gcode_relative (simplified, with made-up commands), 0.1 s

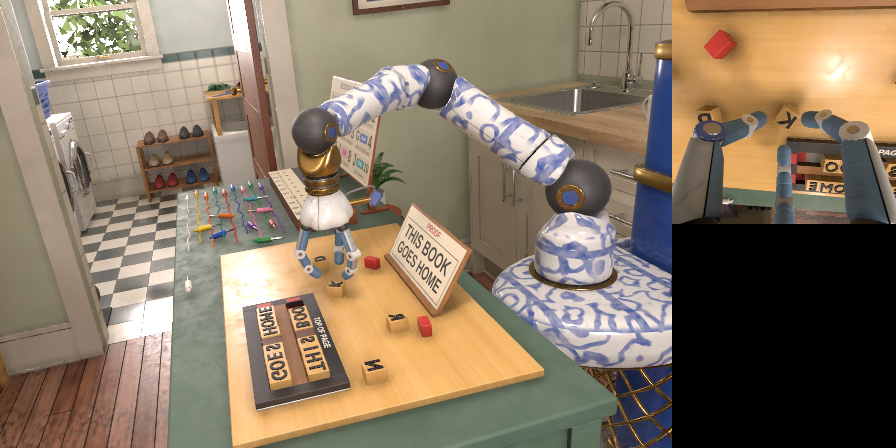R 508 -18 68, -3 -8 -100, 48 87 -8, 46, tips 0 -31 147, 27 16 146, -27 16 147. Base. Camera 645 862 480, -16 -92 -35, -97 21 -11

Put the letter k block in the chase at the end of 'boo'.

G91 G1 X-0.2 Y-0.8 Z-0.1 A0.0 B0.0 C0.0 S46.0
